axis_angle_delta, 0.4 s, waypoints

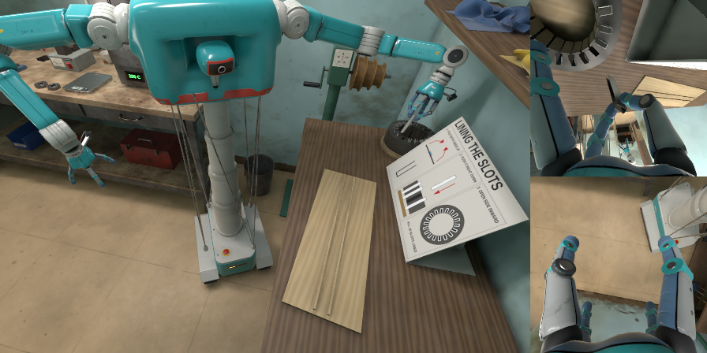R 102 -485 918, -25 2 -97, 87 45 -21, 126, tips 0 -73 123, 72 0 123, 0 72 123, -72 0 123. L 278 699 1103, 12 -38 -92, 87 48 -8, 7, tips 0 12 124, 98 0 107, 0 -9 123, -97 0 107. Base. Camera 933 -70 1605, -67 21 -71, 26 96 3

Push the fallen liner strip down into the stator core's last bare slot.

right position: 0.0 -0.1 0.0; rotation: -0.62 -0.04 -0.78 0.6; thumb: 0.0 0.0 0.0; index: 0.0 0.0 0.0; middle: 0.0 0.0 0.0; ring: 0.0 0.0 0.0
left position: -1.7 3.8 -1.6; rotation: 0.43 -0.04 -0.90 7.7; gripper: 0.8; thumb: 0.0 0.1 -0.1; index: 0.0 0.0 0.0; middle: 0.0 0.1 0.0; ring: -0.1 0.0 -0.1
base: 0.1 0.0 0.0
